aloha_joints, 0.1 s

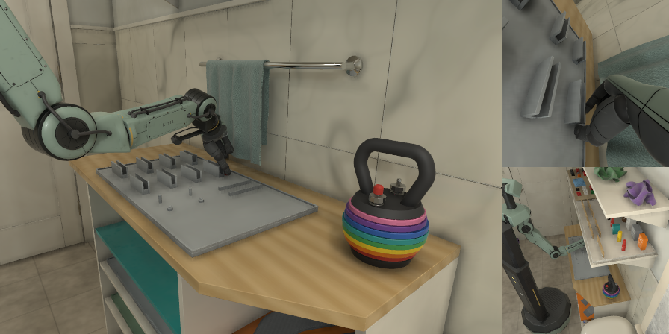R joints 31 20 80 18 -56 -63, 673 -299 35, 18 -40 -90, 94 33 4, 16, tips 20 31 148, 20 81 150, 8 52 89, -13 48 79. Torso joints 642. Base. Camera -331 -515 345, 95 13 -29, 14 -99 1
[0.540, 0.341, 1.393, 0.320, -0.986, -1.093, 0.14, 0.020, 0.031, 0.148, 0.020, 0.081, 0.150, 0.008, 0.052, 0.089, -0.013, 0.048, 0.079, 0.642, 0.000, 0.000, 0.000]

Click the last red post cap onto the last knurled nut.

[0.539, 0.341, 1.372, 0.325, -0.964, -1.102, 0.10, 0.019, 0.034, 0.148, 0.020, 0.076, 0.150, 0.008, 0.052, 0.090, -0.013, 0.048, 0.079, 0.642, 0.000, 0.000, 0.000]
